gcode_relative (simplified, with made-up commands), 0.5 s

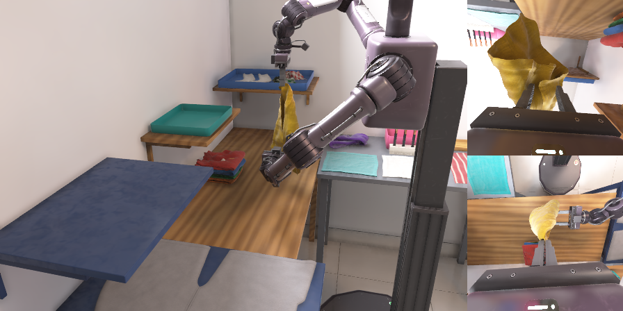R 447 -196 1268, 0 0 -100, -5 100 0, 2. L 437 -142 1000, -1 -100 0, 100 -1 0, 44. Base. Camera 166 1373 1624, 28 -88 -39, -96 -29 -3

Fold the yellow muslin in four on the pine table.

T1 G91 G1 X0.0 Y-0.3 Z0.0 A0.0 B0.0 C0.0 S0.0
T2 G91 G1 X-1.7 Y-20.4 Z-0.9
